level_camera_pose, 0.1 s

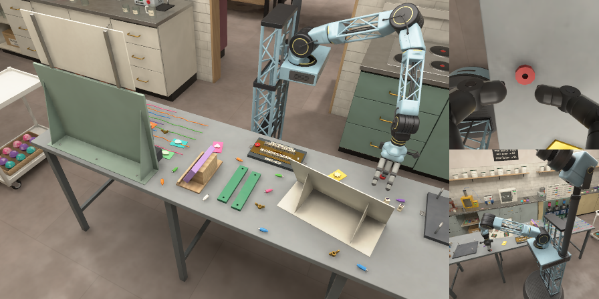R 755 1149 1126, -2 100 -4, -49 -4 -87, 31, tips 0 -32 157, 30 122 159, 0 22 157, -30 123 158. Base. Camera 1192, -1 66 75, 100 1 0
R689787531498600496451496413031t500500500i500500500m500500500r500500500 B500500500

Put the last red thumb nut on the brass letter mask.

R688793530498600496451496413041t500499501i500503498m500509503r500501499
